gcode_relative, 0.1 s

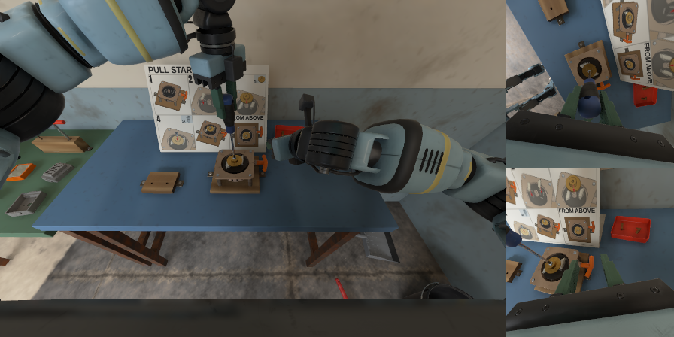R 563 -72 156, 74 28 -62, 35 -94 0, 40. L 576 62 254, -1 -1 -100, 83 -56 0, 33. Base. Head 0 50. Camera 202 0 473, 64 0 -76, 0 -100 0

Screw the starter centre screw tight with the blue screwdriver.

T2 G91 G1 X-0.2 Y-0.6 Z0.0 A0.2 B0.0 C-12.1 S23.9
